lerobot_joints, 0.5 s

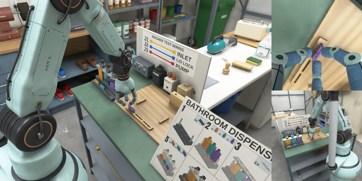R joints -2 20 123 -4 27 18, 430 7 74, 11 -2 -99, 97 -22 12, 20, tips 0 -18 147, 16 9 147, -16 9 147. Torso joints 319. Base. Camera -121 -491 679, 63 51 -59, 63 -78 1
{"j1.pos": -1.9, "j2.pos": 20.1, "j3.pos": 122.7, "j4.pos": -3.7, "j5.pos": 26.6, "j6.pos": 18.2, "grip.pos": 14, "thumb_x.pos": 0.0, "thumb_y.pos": -18.3, "thumb_z.pos": 146.7, "index_x.pos": 15.6, "index_y.pos": 8.9, "index_z.pos": 146.6, "middle_x.pos": -15.5, "middle_y.pos": 9.1, "middle_z.pos": 146.9, "t1.pos": 319.3, "forward.pos": 0.0, "left.pos": 0.0, "turn_left.pos": 0.0}

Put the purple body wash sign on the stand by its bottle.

{"j1.pos": 0.5, "j2.pos": 21.8, "j3.pos": 119.8, "j4.pos": -4.0, "j5.pos": 27.8, "j6.pos": 16.1, "grip.pos": 14, "thumb_x.pos": 0.0, "thumb_y.pos": -18.1, "thumb_z.pos": 146.6, "index_x.pos": 15.7, "index_y.pos": 9.1, "index_z.pos": 146.6, "middle_x.pos": -15.7, "middle_y.pos": 9.3, "middle_z.pos": 146.9, "t1.pos": 319.3, "forward.pos": 0.0, "left.pos": -0.2, "turn_left.pos": 0.0}
